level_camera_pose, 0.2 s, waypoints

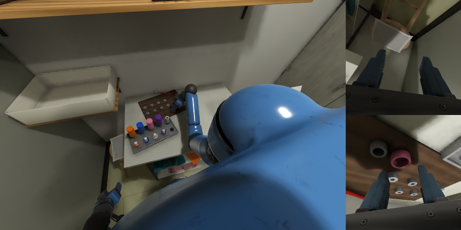R 5 660 588, -48 87 16, -31 0 -95, 49. L -312 716 57, -25 82 52, -78 14 -61, 58. Base. Head -38 52. Camera 1512, 0 79 61, 100 0 0
R501665397452587516469500405049 L422679264475582552422514439058 B500500500 E500500

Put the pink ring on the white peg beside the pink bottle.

R501671397
